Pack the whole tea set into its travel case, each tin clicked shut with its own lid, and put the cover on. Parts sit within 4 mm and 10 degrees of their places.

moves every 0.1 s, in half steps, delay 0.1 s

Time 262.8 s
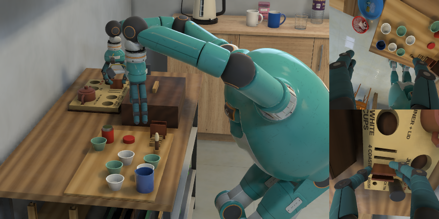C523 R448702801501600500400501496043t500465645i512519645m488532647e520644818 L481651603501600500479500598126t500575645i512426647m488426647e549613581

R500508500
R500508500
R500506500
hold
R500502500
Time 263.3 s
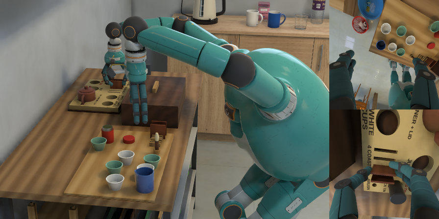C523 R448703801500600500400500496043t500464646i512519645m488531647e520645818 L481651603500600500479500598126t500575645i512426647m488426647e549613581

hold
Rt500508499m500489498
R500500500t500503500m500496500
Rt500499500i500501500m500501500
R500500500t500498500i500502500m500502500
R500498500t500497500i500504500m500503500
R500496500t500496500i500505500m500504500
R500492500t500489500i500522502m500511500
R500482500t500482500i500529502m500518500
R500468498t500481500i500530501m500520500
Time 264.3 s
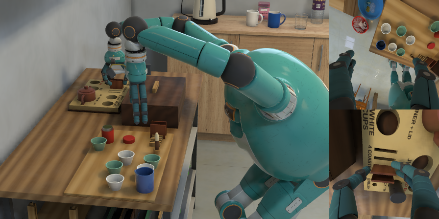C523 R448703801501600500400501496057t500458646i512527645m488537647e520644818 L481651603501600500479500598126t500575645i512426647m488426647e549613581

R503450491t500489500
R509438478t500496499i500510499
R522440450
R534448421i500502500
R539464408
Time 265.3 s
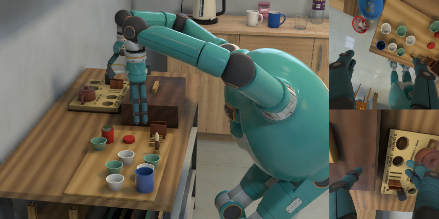C523 R462683768500600501400500496099t500441645i512557647m488557647e517641815 L481651603501600500479500598126t500575645i512426647m488426647e549613581

R541500396
R542500398
R542500398
R542500398
R544500397e449496438
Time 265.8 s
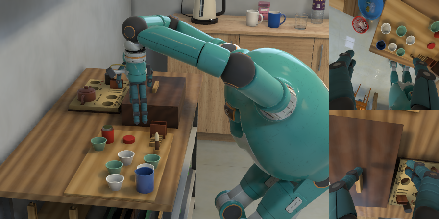C523 R475683737500600501400500496099t500441645i512557647m488557647e503641802 L481651603501600500479500598126t500575645i512426647m488426647e549613581

R544500397e452490433
R543502395
R542504398
R542510398
R540514402498500500500
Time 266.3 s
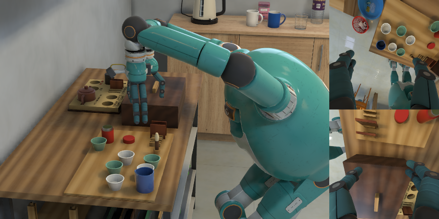C523 R487684709500600501400500496099t500441645i512557647m488557647e490640779 L481651603501600500479500598126t500575645i512426647m488426647e549613581

R539522408
R535528417
R525536441e486510443
R516540463e492512465
R507534481
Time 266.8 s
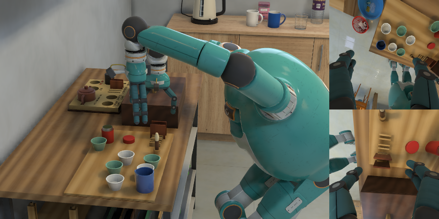C523 R496692688500600501400500496099t500441645i512557647m488557647e485643760 L481651602501600500479500598126t500575645i512426647m488426647e549613581

R501524494
R500512500
hold
hold
R498520500t500505500i500496500m500497499
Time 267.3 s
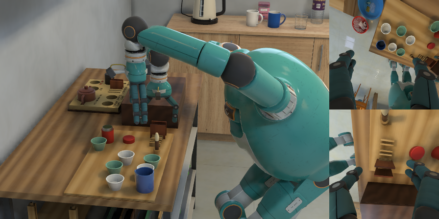C523 R497696687500600500400500496099t500441645i512557647m488557647e484644760 L481651603501600500479500598126t500575645i512426647m488426647e549613581

R496538501t500513500i500488500m500489499
R496538501i500488500m500489500
R498526500i500488500m500487500
R500514500t500504500i500488500m500487500
Rt500504500i500488500m500488500
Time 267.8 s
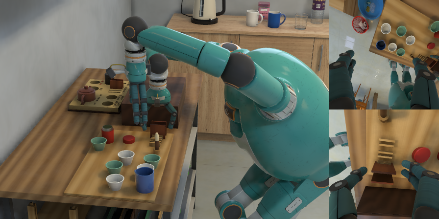C523 R496703687500600500400500496073t500454645i512544647m488544646e484649760 L481651603501600500479500598126t500575645i512426647m488426647e549613581

Rt500505500i500488500m500488500
Rt500507500i500495500m500495500
Rt500512500i500495500m500495500
Rt500501500i500499500m500499500
Rt500502500i500495500m500495500
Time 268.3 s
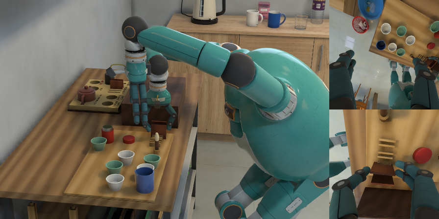C523 R496704687500600500400500496054t500462645i512532647m488532647e484649760 L481651603501600500479500598126t500575645i512426647m488426647e549613581

Rt500505499i500493499m500491499
Rt500510498i500491498m500490498
R500498500
R500484500t500512498i500494499m500489498
R500464500m500487498
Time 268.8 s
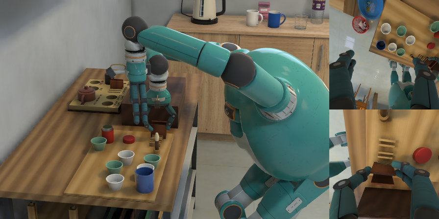C523 R496703687500600500400500496047t500464645i512523645m488531647e484649760 L481651603501600500479500598126t500575645i512426647m488426647e549613581

R500440500i500497500
R499422506m500485497
R487414533
R474418561
R460442588e526474585
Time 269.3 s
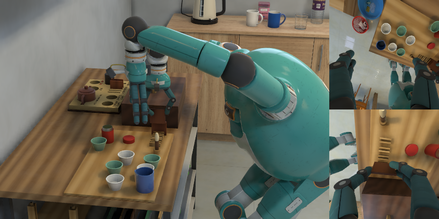C523 R495686690500600500400500496044t500465645i512519645m488532647e485640763 L481651602501600500479500598126t500575645i512426647m488426647e549613581

R453466607
R450484614
R448490616
R448496614
R450500614
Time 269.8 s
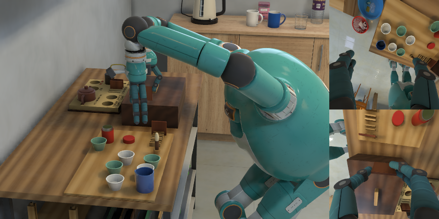C523 R482677718500600499400500496044t500465645i512519645m488532647e495638789 L481651603500600500479500598126t500575645i512426647m488426647e549613581

R450500614e554498570
R448500616
R448500616
R450500612
R450502614
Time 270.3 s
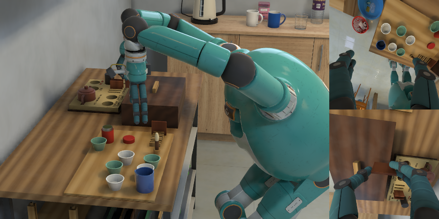C523 R468677749500600499400500496044t500465645i512519645m488532647e509639808 L481651603500600500479500598126t500575645i512426647m488426647e549613581

R450506614
R450510614
R452518611
R454528603
R460538588
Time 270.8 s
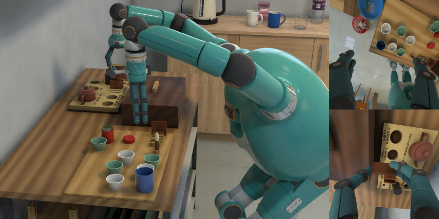C523 R452680783500600499400500496044t500465645i512519645m488532647e517641815 L481651603500600500479500598126t500575645i512426647m488426647e549613581

R472548561
R484550537
R493540517e505500503
R497528507
hold
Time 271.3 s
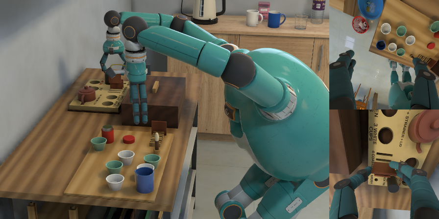C523 R447691796500600499400500496044t500465645i512519645m488532647e518643816 L481651603501600500479500598126t500575645i512426647m488426647e549613581

R500504498
hold
hold
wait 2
R500502500
R500506500
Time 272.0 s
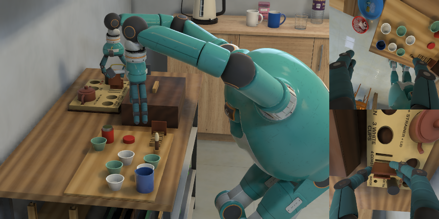C523 R447693795500600500400500496044t500465645i512519645m488532647e518643816 L481651603501600500479500598126t500575645i512426647m488426647e549613581

R500508502
R500510502
R502510500502500500500t500509499m500484496
R502510500
R500510500
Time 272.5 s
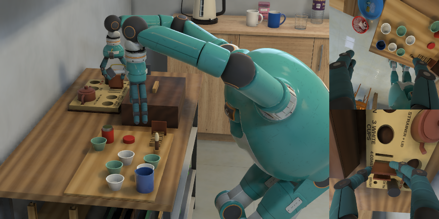C523 R447695796500600500400500496044t500465645i512519645m488532647e518644816 L481651603501600500479500598126t500575645i512426647m488426647e549613581

R500510500
R500510500
R500510500
R500508500
R500506500
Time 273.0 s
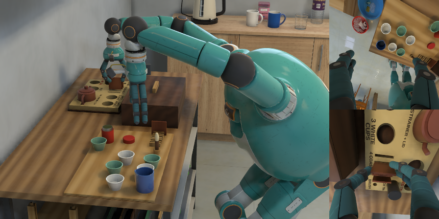C523 R447698796500600500400500496044t500464645i512519645m488531647e518644816 L481651603501600500479500598126t500575645i512426647m488426647e549613581

R500506500
R500506500
R500504500
R500504500
R500506500
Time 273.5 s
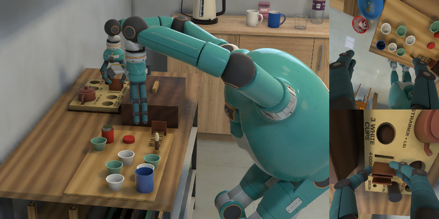C523 R447699796500600500400500496044t500464645i512519645m488531647e518644817 L481651603501600500479500598126t500575645i512426647m488426647e549613581

R500506500
R500508500
R500510500
R500510500
R500508500
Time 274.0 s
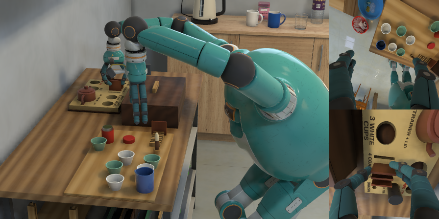C523 R447701796500600500400500496044t500464645i512519645m488531647e518645817 L481651603501600500479500598126t500575645i512426647m488426647e549613581

R500508500
R500510500
R500508500
hold
hold
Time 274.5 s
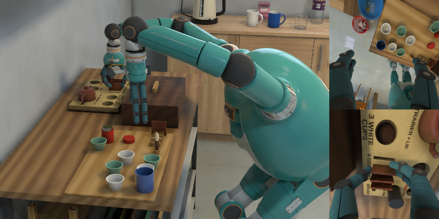C523 R447703796500600500400500496044t500464645i512519645m488531647e518645817 L481651603501600500479500598126t500575645i512426647m488426647e549613581

R500498500t500507499m500489498
Rt500503500m500496500
R500498500t500499500i500501500m500501500
R500498500t500498500i500502500m500502500
R500496500t500497500i500504500m500503500
R500492500t500496500i500505500m500504500
R500480500t500489500i500521501m500511499
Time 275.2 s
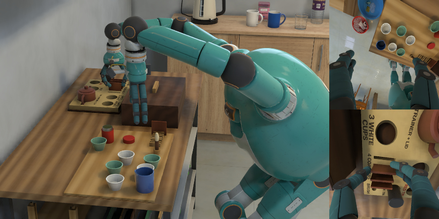C523 R447702796500600500400500496051t500461645i512523645m488535647e518645817 L481651603501600500479500598126t500575645i512426647m488426647e549613581

R502464498t500481500i500529502m500518500
R506446489t500481500i500530501m500520500
R513434471t500489500
R529438440t500497499m500507499
R542452410
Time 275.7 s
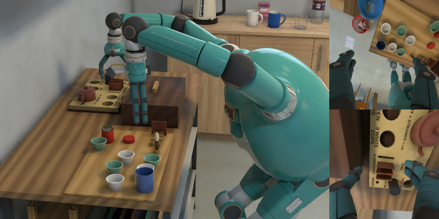C523 R450688789500600500400500496098t500441646i512556647m488557647e519642816 L481651603501600500479500598126t500575645i512426647m488426647e549613581

R549468394
R553482390e488492490
R554490388498500500500e484492487
R553496390e474496480
R553500390e463500470
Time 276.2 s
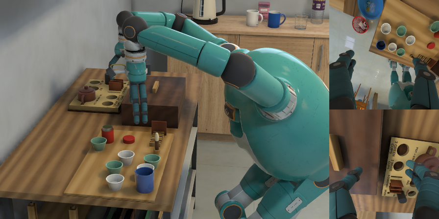C523 R465683759499600501400499496098t500442645i512557646m488557646e514641813 L481651603501600500479500598126t500575645i512426647m488426647e549613581

R553500390e455504463
R552500388e450502454
R554500386498500498500e446496442
R553500390
R553502390
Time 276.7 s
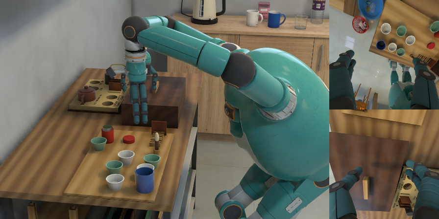C523 R480683729499600501400499496098t500442645i512557646m488557646e500640798 L481651603501600500479500598126t500575645i512426647m488426647e549613581

R554506388
R553512392
R548520399
R543528408e467502412
R532536434
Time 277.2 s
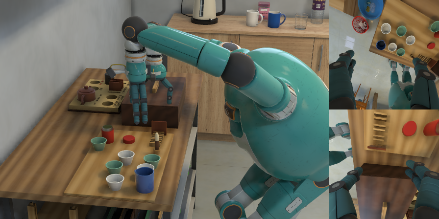C523 R493687702499600501400499496098t500442645i512557646m488557646e489641778 L481651603501600500479500598126t500575645i512426647m488426647e549613581

R521542456
R511536478
R503526493
R500512500
hold
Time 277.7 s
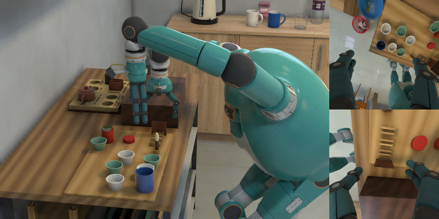C523 R497695694500600500400500496098t500442645i512557646m488557646e485644767 L481651603501600500479500598126t500575645i512426647m488426647e549613581

hold
R500500500
hold
hold
hold
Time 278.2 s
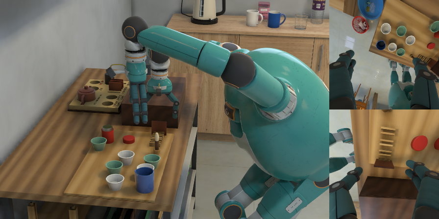C523 R497695694500600500400500496098t500442645i512557646m488557646e485645767 L481651603501600500479500598126t500575645i512426647m488426647e549613581

R500508500t500510500i500494500m500494500
R500516500i500487500m500488500
R500524500500502498500t500512500m500488500
R500528500t500498500i500499500m500499500
R500522500t500502501i500499501m500499501
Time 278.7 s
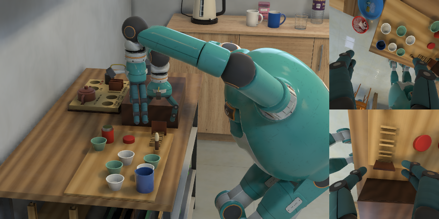C523 R497699694500600500400500497076t500453645i512546646m488547646e485646767 L481651603501600500479500598126t500575645i512426647m488426647e549613581

R500514500t500500501i500496500m500495500
R500508500t500503500i500495500m500495500
Rt500504500i500496500m500496500
Rm500498500
Rt500503500i500499500
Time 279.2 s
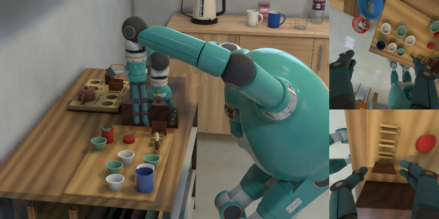C523 R497702694500600500400500497071t500455646i512542647m488543647e485649767 L481651603501600500479500598126t500575645i512426647m488426647e549613581

Rt500500499i500498500m500498500
Rt500502500i500497500m500497500
R500504500t500510500i500489500m500489500
R500508500500498500500t500512500i500488500m500488500
R500508500t500511500i500495500m500494500
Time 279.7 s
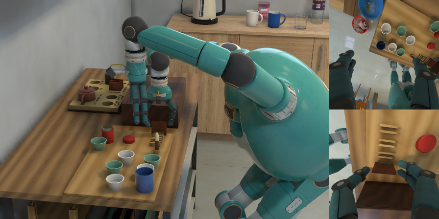C523 R497703694500600500400500497059t500461646i512536647m488537647e485649767 L481651603501600500479500598126t500575645i512426647m488426647e549613581

Rt500505500i500495500m500495500
Rt500503499i500498499m500496499
R500500500t500506499i500495499m500492499
Rt500510498i500493498m500489498
hold
